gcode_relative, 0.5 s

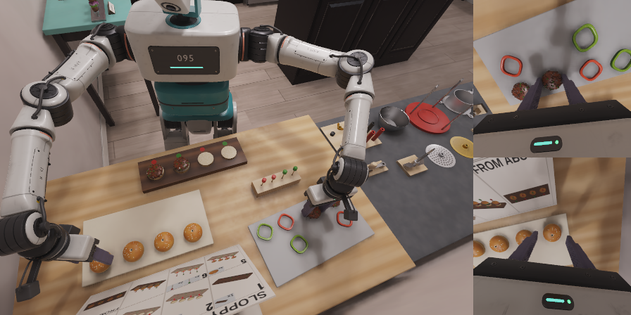R 650 -250 65, 0 0 -100, -10 -99 0, 74. L 533 397 24, 0 0 -100, 19 -98 0, 52. Base. Camera 774 89 736, -54 8 -84, 7 100 5

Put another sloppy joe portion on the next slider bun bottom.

T2 G91 G1 X-0.7 Y-1.0 Z12.4 A0.0 B0.0 C0.0 S47.3
